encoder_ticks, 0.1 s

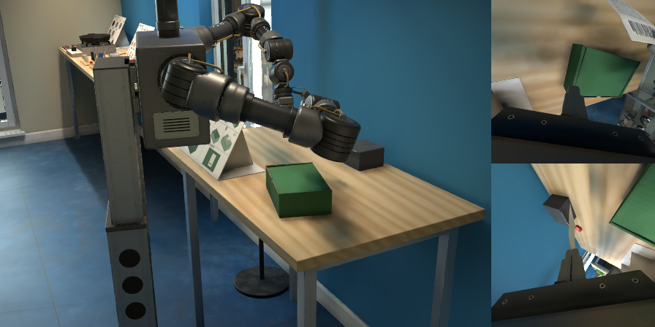R joints 70 25 -86 114 -27 -33 33, 525 70 207, 43 76 -49, -71 -4 -70, 0. L joints 106 39 -117 126 -49 3 -8, 426 169 173, -1 -35 -94, -4 -94 35, 0. Torso joints 848. Base. Camera -19 -1619 739, 16 93 -34, 98 -18 -3
2845,2331,1072,3346,1742,1670,2427,0,3252,2497,714,3485,1489,2080,1957,0,848,0,0,2048

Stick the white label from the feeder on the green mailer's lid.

2890,2401,1056,3469,1656,1646,2612,0,3252,2497,713,3485,1489,2079,1957,0,848,0,0,2048
